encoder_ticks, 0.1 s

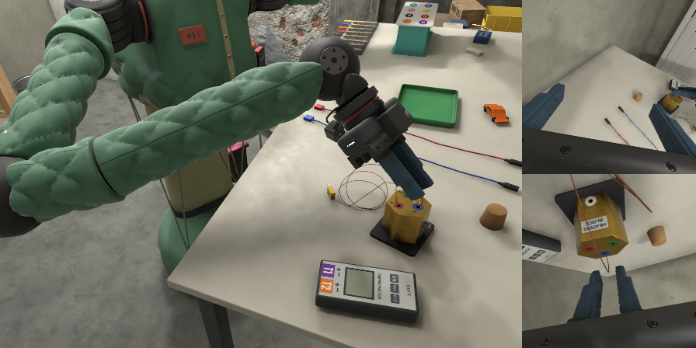R joints 78 36 -70 111 -137 77 -123, 865 -35 998, 74 20 -64, -26 97 0, 19. L joints 83 70 -57 118 77 -57 -158, 782 339 1203, 79 -40 -46, -47 -88 -4, 110. Torso joints 544. Camera 1100 -434 1367, -67 40 -63, 55 83 -6
2937,2453,1248,3308,490,2924,650,19,2997,2840,1404,3386,2921,1402,248,110,544

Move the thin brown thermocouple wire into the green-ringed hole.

2929,2451,1244,3299,483,2909,648,19,2997,2841,1405,3386,2921,1402,248,110,544
